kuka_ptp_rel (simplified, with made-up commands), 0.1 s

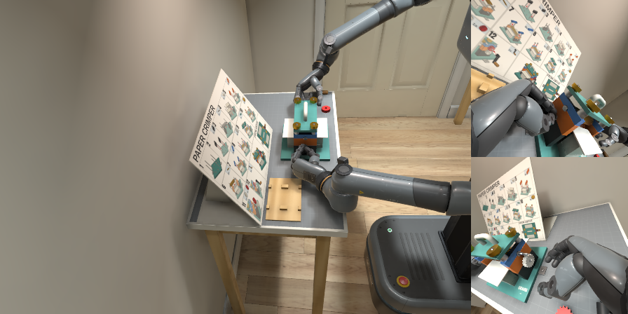R joints 5 67 -30 97 120 -34 4, 493 -262 853, -15 82 -55, 98 4 -20, 42, tips 17 17 124, 26 76 125, 6 76 125, -13 40 66. L joints 4 14 -21 86 101 -35 -5, 524 -19 856, -6 -99 -14, -100 6 1, 0, tips 16 -42 120, 24 -53 126, 6 -51 125, -14 -43 56. Torso joints 728. Base. Camera 565 773 1609, 17 -70 -69, -99 -10 -14

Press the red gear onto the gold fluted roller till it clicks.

R: PTP_REL {A1 1.55, A2 3.66, A3 -4.06, A4 4.05, A5 -7.51, A6 3.26, A7 4.60}
R: GRIP(41.9)
L: PTP_REL {A1 -0.03, A2 0.02, A3 -0.01, A4 0.06, A5 -0.01, A6 0.01, A7 0.02}
L: SET_thumb({thumb_x 0.1, thumb_y -1.4, thumb_z -0.2})
L: SET_ring({ring_x 0.0, ring_y 0.9, ring_z 1.0})
